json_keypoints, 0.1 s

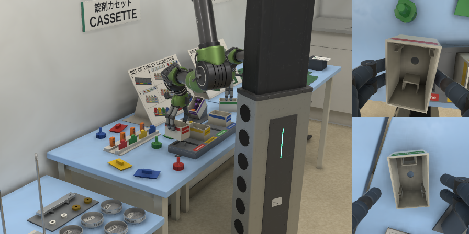R 608 -293 85, 0 1 -100, -85 52 1, 81, tips 0 -50 145, 12 49 147, -12 49 147. L 278 183 113, -5 16 -99, 35 -92 -17, 54, tips 0 36 145, 12 -34 147, -12 -34 147. Base. Camera -1414 1069 860, 83 -43 -35, -46 -89 0
{"right": {"points": [608.6, -293.8, 205.4, 651.6, -319.1, 85.1, 565.3, -266.5, 85.6], "thumb": [0.0, -49.5, 145.0], "index": [11.5, 48.6, 146.7], "middle": [-11.5, 48.6, 146.7]}, "left": {"points": [283.2, 163.4, 231.5, 290.6, 149.2, 107.0, 264.6, 217.0, 119.5], "thumb": [0.0, 36.4, 145.1], "index": [11.5, -34.3, 146.5], "middle": [-11.5, -34.4, 146.5]}, "base": [0.0, 0.0, 0.000]}

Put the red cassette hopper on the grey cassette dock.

{"right": {"points": [609.1, -293.6, 205.2, 652.4, -319.1, 84.9, 565.5, -266.1, 85.5], "thumb": [0.0, -49.8, 145.0], "index": [11.5, 49.4, 146.6], "middle": [-11.5, 49.4, 146.6]}, "left": {"points": [262.3, 139.5, 224.2, 266.3, 132.3, 100.9, 238.9, 183.1, 111.0], "thumb": [0.0, 23.4, 142.9], "index": [11.5, -22.5, 144.6], "middle": [-11.5, -22.6, 144.6]}, "base": [0.0, 0.1, 0.000]}
